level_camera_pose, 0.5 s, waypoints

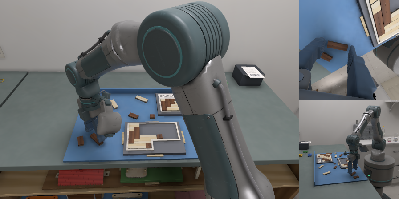R -151 550 484, 13 98 -12, 71 -18 -69, 63. Base. Camera 597, 2 61 79, 100 -4 0
R462637371513598488571482431063 B500500500

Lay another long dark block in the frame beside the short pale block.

R462643371513598488570483431064
